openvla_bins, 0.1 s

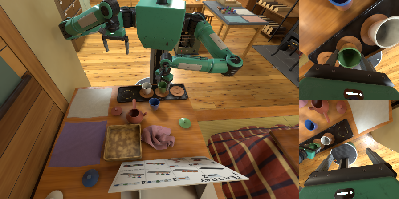R -186 -281 774, -2 65 76, -98 -15 10, 110. L 92 -92 944, -2 64 77, -76 -51 40, 66. Base. Camera 725, 2 -65 -76

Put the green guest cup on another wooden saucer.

128 128 128 128 128 128 255 128 128 128 128 128 128 208 128 128 128
